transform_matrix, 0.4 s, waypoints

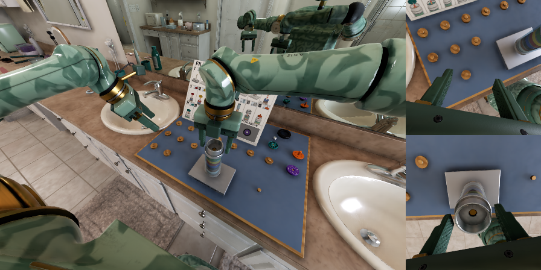R 415 112 182, 0 0 -100, 8 -100 0, 66. L 408 333 207, 35 -32 -88, -66 -75 1, 64. Base. Camera 156 34 496, 64 29 -71, 42 -91 0
right matrix: 0.997 0.077 0.000 0.415 0.077 -0.997 0.004 0.112 0.000 -0.004 -1.000 0.182; gripper: 0.066
left matrix: 0.665 -0.657 0.354 0.408 -0.576 -0.754 -0.316 0.333 0.474 0.006 -0.880 0.207; gripper: 0.064
base: 0.000 0.000 0.000

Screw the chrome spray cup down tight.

right matrix: 0.539 0.842 0.006 0.415 0.842 -0.539 0.005 0.112 0.007 0.002 -1.000 0.182
left matrix: 0.665 -0.657 0.354 0.408 -0.576 -0.754 -0.316 0.333 0.475 0.006 -0.880 0.207
